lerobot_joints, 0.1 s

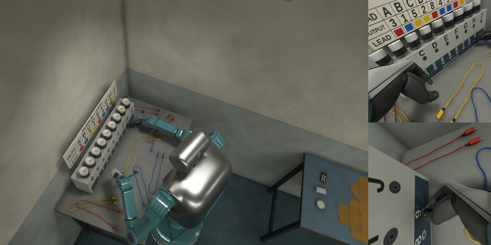R joints 39 11 -24 64 19 -50 131, 673 -168 54, 68 64 -36, 18 -62 -77, 3, tips 14 33 124, 16 57 126, 7 45 63. L joints 6 29 -15 135 18 -82 47, 416 186 136, 9 -31 -95, -99 -15 -5, 12, tips 15 -28 124, 15 -66 125, 6 -44 74. Torso joints 349. Base. Camera -113 547 1726, 25 -50 -83, -78 -61 14
{"right_j1.pos": 38.8, "right_j2.pos": 11.0, "right_j3.pos": -23.6, "right_j4.pos": 63.7, "right_j5.pos": 18.8, "right_j6.pos": -49.9, "right_j7.pos": 130.6, "right_grip.pos": 3, "right_thumb_x.pos": 14.3, "right_thumb_y.pos": 32.9, "right_thumb_z.pos": 124.1, "right_index_x.pos": 15.9, "right_index_y.pos": 57.2, "right_index_z.pos": 125.6, "right_middle_x.pos": 6.5, "right_middle_y.pos": 44.7, "right_middle_z.pos": 62.6, "left_j1.pos": 5.9, "left_j2.pos": 28.8, "left_j3.pos": -14.9, "left_j4.pos": 135.0, "left_j5.pos": 18.1, "left_j6.pos": -81.6, "left_j7.pos": 47.3, "left_grip.pos": 12, "left_thumb_x.pos": 15.0, "left_thumb_y.pos": -27.8, "left_thumb_z.pos": 124.1, "left_index_x.pos": 15.2, "left_index_y.pos": -65.9, "left_index_z.pos": 125.3, "left_middle_x.pos": 6.3, "left_middle_y.pos": -43.6, "left_middle_z.pos": 74.1, "t1.pos": 348.9, "forward.pos": 0.0, "left.pos": 0.0, "turn_left.pos": 0.0}

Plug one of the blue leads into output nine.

{"right_j1.pos": 38.7, "right_j2.pos": 11.0, "right_j3.pos": -23.5, "right_j4.pos": 63.8, "right_j5.pos": 19.2, "right_j6.pos": -50.1, "right_j7.pos": 130.5, "right_grip.pos": 4, "right_thumb_x.pos": 14.3, "right_thumb_y.pos": 32.8, "right_thumb_z.pos": 123.8, "right_index_x.pos": 15.9, "right_index_y.pos": 58.0, "right_index_z.pos": 125.5, "right_middle_x.pos": 6.5, "right_middle_y.pos": 44.2, "right_middle_z.pos": 63.2, "left_j1.pos": 5.9, "left_j2.pos": 28.8, "left_j3.pos": -14.9, "left_j4.pos": 134.9, "left_j5.pos": 18.1, "left_j6.pos": -81.6, "left_j7.pos": 47.3, "left_grip.pos": 12, "left_thumb_x.pos": 14.8, "left_thumb_y.pos": -27.7, "left_thumb_z.pos": 124.1, "left_index_x.pos": 14.6, "left_index_y.pos": -66.0, "left_index_z.pos": 125.6, "left_middle_x.pos": 6.2, "left_middle_y.pos": -43.5, "left_middle_z.pos": 74.1, "t1.pos": 348.9, "forward.pos": -0.1, "left.pos": 0.0, "turn_left.pos": 0.0}
